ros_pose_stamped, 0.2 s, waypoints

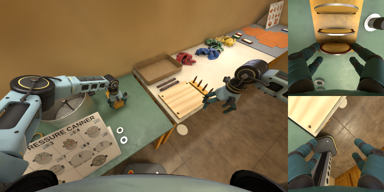R 404 -357 230, 0 1 -100, -27 -96 0, 79, tips 19 -48 131, 19 47 131, -19 47 131, -19 -47 131. L 537 184 46, 0 0 -100, 52 -85 0, 66, tips 18 40 131, 19 -41 131, -19 -40 131, -19 41 131. Base. Head 0 53. Camera 128 -1 682, 60 0 -80, 0 -100 0
right_pose: {position: {x: 0.4035, y: -0.3568, z: 0.2298}, orientation: {x: -0.990, y: 0.138, z: 0.001, w: 0.003}}
right_gripper: {position: 0.0793}
right_thumb: {thumb_x: 0.0186, thumb_y: -0.0480, thumb_z: 0.1312}
right_index: {index_x: 0.0186, index_y: 0.0475, index_z: 0.1310}
right_middle: {middle_x: -0.0186, middle_y: 0.0474, middle_z: 0.1309}
right_ring: {ring_x: -0.0186, ring_y: -0.0474, ring_z: 0.1310}
left_pose: {position: {x: 0.5372, y: 0.1837, z: 0.0459}, orientation: {x: -0.962, y: -0.271, z: -0.002, w: 0.000}}
left_gripper: {position: 0.0656}
left_thumb: {thumb_x: 0.0184, thumb_y: 0.0403, thumb_z: 0.1312}
left_index: {index_x: 0.0186, index_y: -0.0415, index_z: 0.1313}
left_middle: {middle_x: -0.0186, middle_y: -0.0401, middle_z: 0.1312}
left_ring: {ring_x: -0.0186, ring_y: 0.0414, ring_z: 0.1310}
base: {forward: 0.0000, left: 0.0000, turn_left: 0.000}
head: {pan: 0.001, tilt: 0.924}

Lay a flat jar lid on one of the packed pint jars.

right_pose: {position: {x: 0.4037, y: -0.3568, z: 0.2297}, orientation: {x: -0.990, y: 0.138, z: 0.001, w: 0.002}}
right_gripper: {position: 0.0795}
right_thumb: {thumb_x: 0.0186, thumb_y: -0.0479, thumb_z: 0.1308}
right_index: {index_x: 0.0186, index_y: 0.0471, index_z: 0.1307}
right_middle: {middle_x: -0.0186, middle_y: 0.0471, middle_z: 0.1307}
right_ring: {ring_x: -0.0186, ring_y: -0.0471, ring_z: 0.1307}
left_pose: {position: {x: 0.5372, y: 0.1837, z: 0.0460}, orientation: {x: -0.962, y: -0.271, z: -0.002, w: 0.000}}
left_gripper: {position: 0.0591}
left_thumb: {thumb_x: 0.0184, thumb_y: 0.0376, thumb_z: 0.1312}
left_index: {index_x: 0.0186, index_y: -0.0377, index_z: 0.1313}
left_middle: {middle_x: -0.0186, middle_y: -0.0365, middle_z: 0.1312}
left_ring: {ring_x: -0.0186, ring_y: 0.0377, ring_z: 0.1310}
base: {forward: 0.0000, left: -0.0001, turn_left: -0.001}
head: {pan: -0.001, tilt: 0.924}
